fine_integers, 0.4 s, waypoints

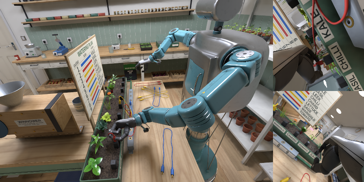R 443 -332 175, 36 0 -93, 93 0 36, 12, tips 17 28 106, 18 66 108, 6 44 74. L 610 322 134, 49 85 -20, -87 48 -9, 0, tips 14 -36 105, 18 -57 108, 6 -45 63. Base. Camera 479 717 652, 1 -84 -54, -100 3 -7
44307,-33249,17544,20170,20198,3755,1208,1737,2763,10645,1765,6585,10801,617,4356,7417,61007,32196,13382,-9858,15322,6815,0,1352,-3626,10481,1837,-5712,10824,650,-4499,6330,0,0,0

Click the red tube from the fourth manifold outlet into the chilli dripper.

44527,-33206,17620,20171,20204,3732,1240,1696,2676,10701,1720,6635,10760,611,4366,7342,60608,32210,11782,-9703,15584,7000,39,2095,-5961,8912,2438,-3204,8928,650,-4499,6230,35,30,3
